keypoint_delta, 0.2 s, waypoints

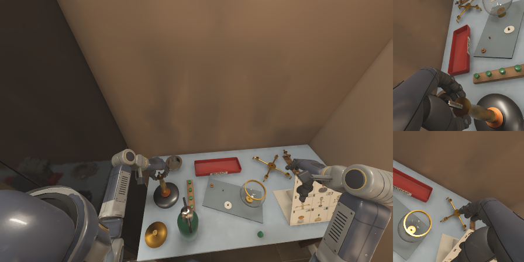R 352 484 256, 0 100 0, 11 0 99, 96, tips 15 -12 123, 21 106 124, 4 106 125, -13 107 122, -28 104 102. L -186 680 390, -2 100 -1, -84 -2 -54, 28, tips 15 -24 124, 24 -66 125, 7 -67 125, -10 -43 56, -22 -42 51. Base. Head 18 43. Camera 907, 0 68 73, 100 0 0

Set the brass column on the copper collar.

R500500499502501501501500502i500500500r500500500 L501499497512500510487499494t504465486i498520493m498516493r500500500l500500500 B500501500
